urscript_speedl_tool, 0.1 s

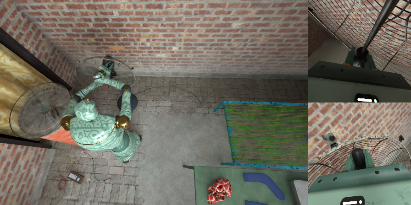R -480 1070 911, 44 9 89, 79 44 -43, 26. L -501 1106 910, 62 -43 66, -78 -45 44, 26. Base. Camera 2359, -4 91 40, 100 4 0

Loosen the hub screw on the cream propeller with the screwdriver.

speedl(in_tool([0.000, 0.000, 0.000, 0.00, 0.00, 0.00]), a=5) # right
rq_move(254) # right
speedl(in_tool([0.000, 0.000, 0.000, 0.00, 0.00, 0.00]), a=5) # left
rq_move(255) # left
set_base([0.000, 0.000, 0.00])
